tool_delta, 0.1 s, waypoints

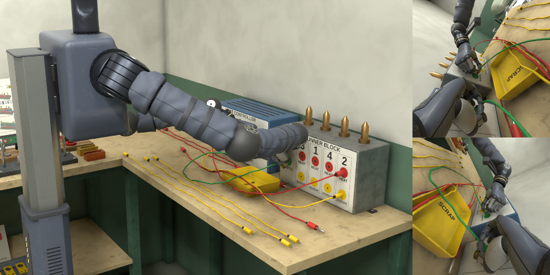R 242 613 1707, 24 87 43, -53 -26 81, 0, tips 20 37 106, 19 53 109, 6 44 70, -10 41 63, -22 40 57. L 162 616 1822, 47 88 8, -60 25 76, 0, tips 17 -38 105, 19 -50 107, 7 -44 69, -10 -41 62, -21 -39 56. Base. Camera 1542, 0 29 96, 100 0 0

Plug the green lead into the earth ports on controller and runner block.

R500500500500499501500t498510496i502490494m500500500r500500498l500499499 L496502501500500499501t501494499i501505497m500500501r500500499l500500500 B500500500
